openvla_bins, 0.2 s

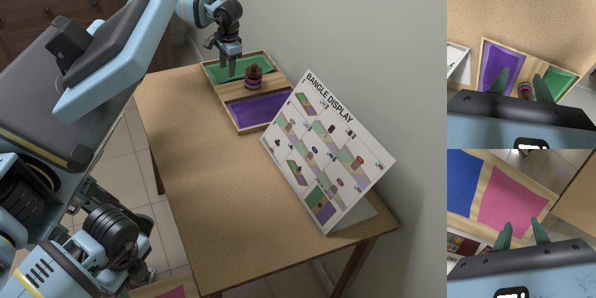R -189 278 821, 0 68 73, 48 -64 60, 40. L 13 -279 1385, -1 67 74, -48 -65 59, 50. Base. Camera 1011, 1 -68 -73

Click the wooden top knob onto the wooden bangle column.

128 128 128 128 128 128 93 108 140 108 129 132 132 116 128 128 128
